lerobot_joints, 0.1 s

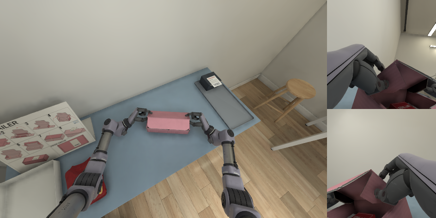R joints 20 9 61 120 -63 -60, 570 -90 118, 14 97 -19, 74 2 67, 5, tips 15 31 123, 22 59 124, 5 44 67, -12 41 60, -27 39 54. L joints 16 15 64 126 -61 -61, 560 139 114, 21 -96 -20, -74 -3 -67, 5, tips 15 -31 124, 21 -59 125, 5 -43 68, -12 -41 60, -27 -39 54. Torso joints 578. Base. Camera 226 9 794, 49 7 -87, 14 -99 0
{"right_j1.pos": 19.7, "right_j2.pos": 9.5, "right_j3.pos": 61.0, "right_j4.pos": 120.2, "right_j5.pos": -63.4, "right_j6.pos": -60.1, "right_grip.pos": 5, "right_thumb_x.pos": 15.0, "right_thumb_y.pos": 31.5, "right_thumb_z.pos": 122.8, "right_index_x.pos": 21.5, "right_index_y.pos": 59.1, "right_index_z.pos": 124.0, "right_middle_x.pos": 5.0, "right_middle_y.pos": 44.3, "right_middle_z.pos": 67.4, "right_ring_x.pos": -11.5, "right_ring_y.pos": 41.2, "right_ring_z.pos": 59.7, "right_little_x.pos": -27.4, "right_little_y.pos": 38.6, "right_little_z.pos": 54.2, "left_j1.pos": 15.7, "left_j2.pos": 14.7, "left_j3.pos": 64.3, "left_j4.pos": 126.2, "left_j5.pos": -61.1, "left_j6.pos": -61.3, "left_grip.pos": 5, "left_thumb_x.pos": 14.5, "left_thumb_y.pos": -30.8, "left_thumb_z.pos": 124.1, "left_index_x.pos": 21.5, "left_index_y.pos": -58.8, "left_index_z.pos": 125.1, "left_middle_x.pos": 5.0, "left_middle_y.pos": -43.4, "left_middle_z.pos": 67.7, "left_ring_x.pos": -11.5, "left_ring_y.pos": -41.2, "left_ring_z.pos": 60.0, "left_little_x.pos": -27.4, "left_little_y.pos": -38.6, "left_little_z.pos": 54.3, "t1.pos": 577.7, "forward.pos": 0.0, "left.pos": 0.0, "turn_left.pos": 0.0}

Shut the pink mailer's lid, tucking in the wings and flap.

{"right_j1.pos": 20.3, "right_j2.pos": 9.5, "right_j3.pos": 58.6, "right_j4.pos": 121.5, "right_j5.pos": -64.9, "right_j6.pos": -63.0, "right_grip.pos": 0, "right_thumb_x.pos": 14.1, "right_thumb_y.pos": 36.5, "right_thumb_z.pos": 121.8, "right_index_x.pos": 20.5, "right_index_y.pos": 50.1, "right_index_z.pos": 122.1, "right_middle_x.pos": 5.0, "right_middle_y.pos": 44.1, "right_middle_z.pos": 64.9, "right_ring_x.pos": -11.5, "right_ring_y.pos": 42.2, "right_ring_z.pos": 58.1, "right_little_x.pos": -27.3, "right_little_y.pos": 39.6, "right_little_z.pos": 52.7, "left_j1.pos": 16.2, "left_j2.pos": 14.5, "left_j3.pos": 62.8, "left_j4.pos": 127.5, "left_j5.pos": -62.4, "left_j6.pos": -63.5, "left_grip.pos": 5, "left_thumb_x.pos": 14.6, "left_thumb_y.pos": -31.4, "left_thumb_z.pos": 123.4, "left_index_x.pos": 21.5, "left_index_y.pos": -59.8, "left_index_z.pos": 125.1, "left_middle_x.pos": 5.0, "left_middle_y.pos": -43.8, "left_middle_z.pos": 70.5, "left_ring_x.pos": -11.5, "left_ring_y.pos": -40.2, "left_ring_z.pos": 63.0, "left_little_x.pos": -27.4, "left_little_y.pos": -37.9, "left_little_z.pos": 56.6, "t1.pos": 577.5, "forward.pos": 0.0, "left.pos": -0.1, "turn_left.pos": 0.0}
